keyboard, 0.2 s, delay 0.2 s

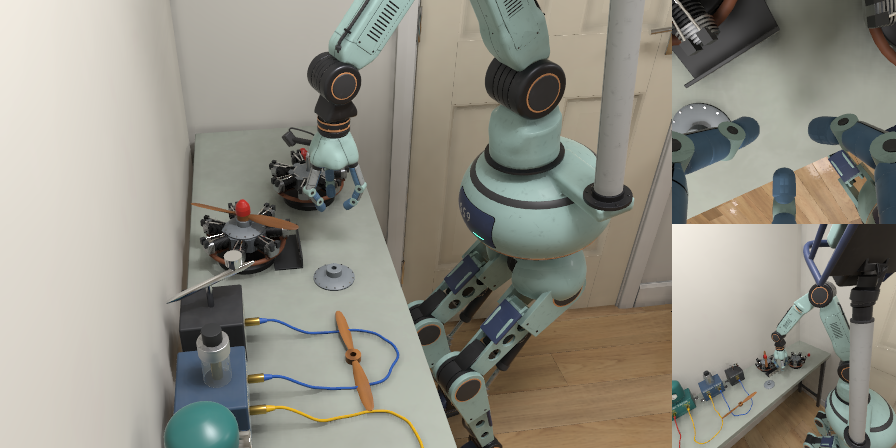R -7 713 1115, -1 100 2, 78 -1 63, 41, tips 0 -28 147, 24 14 146, -25 14 146. Base. Camera 1618, 0 57 82, 100 0 0

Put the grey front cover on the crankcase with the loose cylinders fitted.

> a1 f13 s38 q5
